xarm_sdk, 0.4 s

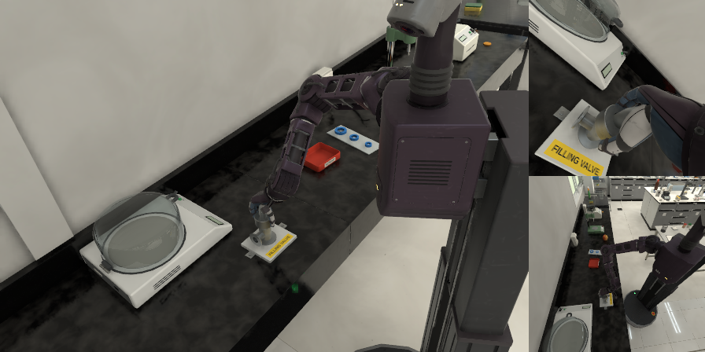R 435 -213 96, -1 1 -100, 84 -55 -1, 54, tips 12 3 104, 18 70 105, 4 70 105, -11 70 102, -23 70 92. Base. Camera 169 693 970, 21 -77 -60, -98 -18 -10
arm.set_servo_cartesian([434.6, -213.2, 95.7, -179.5, -0.1, 56.7])
arm.set_gripper_position(568)
arm.move_thumb(12.4, 3.3, 104.3)
arm.move_index(17.7, 69.8, 105.2)
arm.move_middle(3.6, 69.8, 105.5)
arm.move_ring(-10.9, 69.7, 102.4)
arm.move_little(-23.4, 69.5, 91.6)
base.move(0.0, 0.0, 0.0)

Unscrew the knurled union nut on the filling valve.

arm.set_servo_cartesian([434.6, -212.4, 95.6, -179.7, -0.2, 57.1])
arm.set_gripper_position(336)
arm.move_thumb(15.2, 42.1, 96.8)
arm.move_index(16.9, 49.9, 102.1)
arm.move_middle(3.6, 60.0, 103.8)
arm.move_ring(-10.9, 65.1, 102.4)
arm.move_little(-23.4, 67.0, 91.6)
base.move(-0.1, 0.1, 0.0)
